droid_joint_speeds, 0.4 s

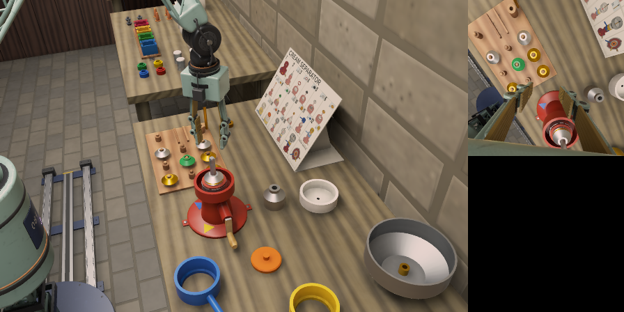R joints -9 38 117 -2 25 -42, 693 100 176, -1 -1 -100, 80 -60 0, 72. Torso joints 161. Camera 487 -977 974, 20 76 -62, 96 -28 -4

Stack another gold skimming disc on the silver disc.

[-0.11, 0.30, -0.05, -0.03, -0.25, 0.08, 0.59, 0.000]
